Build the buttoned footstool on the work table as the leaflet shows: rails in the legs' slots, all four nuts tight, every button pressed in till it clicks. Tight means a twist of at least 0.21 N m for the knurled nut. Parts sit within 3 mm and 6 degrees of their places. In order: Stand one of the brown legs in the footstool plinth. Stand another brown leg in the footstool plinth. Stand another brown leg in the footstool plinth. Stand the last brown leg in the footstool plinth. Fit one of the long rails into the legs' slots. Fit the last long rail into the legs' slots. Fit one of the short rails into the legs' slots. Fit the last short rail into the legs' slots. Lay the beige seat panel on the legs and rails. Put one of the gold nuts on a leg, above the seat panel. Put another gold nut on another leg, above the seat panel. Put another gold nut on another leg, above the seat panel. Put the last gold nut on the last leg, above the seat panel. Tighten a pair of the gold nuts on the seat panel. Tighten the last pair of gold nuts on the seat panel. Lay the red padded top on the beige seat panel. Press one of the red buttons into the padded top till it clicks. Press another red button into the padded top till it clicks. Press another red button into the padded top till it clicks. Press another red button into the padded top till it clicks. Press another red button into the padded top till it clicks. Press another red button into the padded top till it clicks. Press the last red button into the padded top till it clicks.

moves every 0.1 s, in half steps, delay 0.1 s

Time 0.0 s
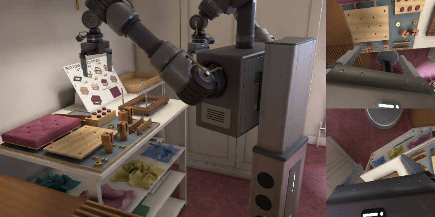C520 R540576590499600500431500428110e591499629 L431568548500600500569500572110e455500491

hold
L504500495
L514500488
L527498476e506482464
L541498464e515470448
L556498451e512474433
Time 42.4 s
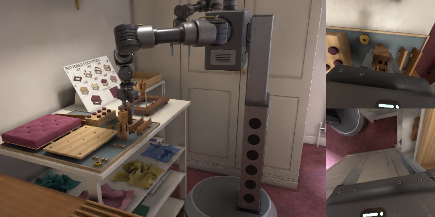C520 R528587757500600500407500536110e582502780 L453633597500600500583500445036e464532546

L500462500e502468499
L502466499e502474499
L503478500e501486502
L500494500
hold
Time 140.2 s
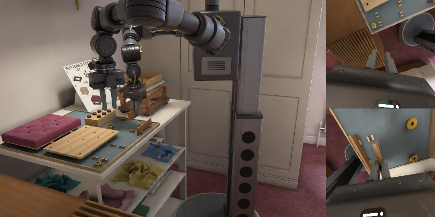C520 R464625587500600499419500558007e458529644 L451586486500600500587500549024e490502443

R511438592502536499500e509432586
R511440592502538499500
R512446594502538499500
R511450595502538499500
R514458596500538497500
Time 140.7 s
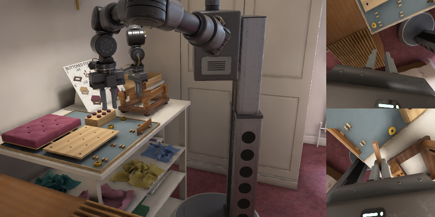C520 R466609611499600500443500582007e463515669 L452586486500600500587500549024e490501443

R515470594499538498500e542460595
R515480594500538500500e547456584
R515488594502538499500e549470587
R515492594502538499500
R516498596502538499500
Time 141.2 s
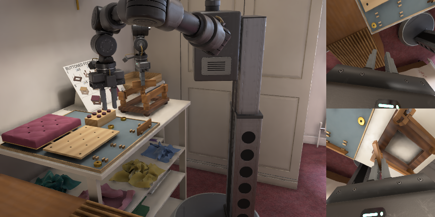C520 R470603637500600500475500597007e476507694 L452586486500600500587500549024e490502443

R516500596500538500500
R518500598500540500500
R518498598500540500500
R518500595502538499500e579508574
R515500594502538499500e582510567
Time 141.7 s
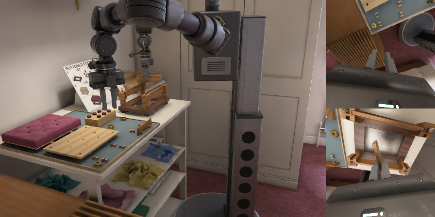C520 R475603662500600499511501599007e496511717 L452586487500600500587500549024e490502443

R515504590503536500500e579516560
R514508583501534502500e576520552
R512510570500528500500
R509510555500522500500
R505510535502514499500
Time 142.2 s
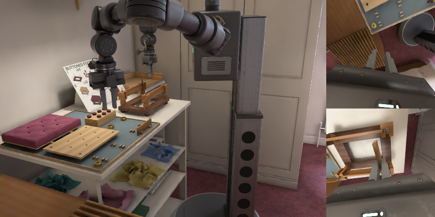C520 R478605684500600499540501592007e514515730 L452586487500600500587500549024e490501443

R502508520503508500500
R501504509
hold
hold
hold
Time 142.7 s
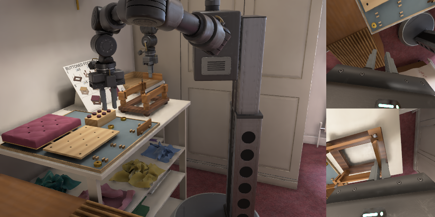C520 R479606688500600500545500589007e516517731 L452586487500600500587500549024e490501443

hold
hold
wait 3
R500512500499502498500
R500524500
R500526500500502500500
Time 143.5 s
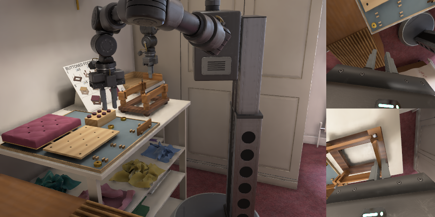C520 R479608688501600500545500589007e515517731 L452586486500600500587500549024e490501443

R500522500
R500518500
R502516499
R500516500
R500514500
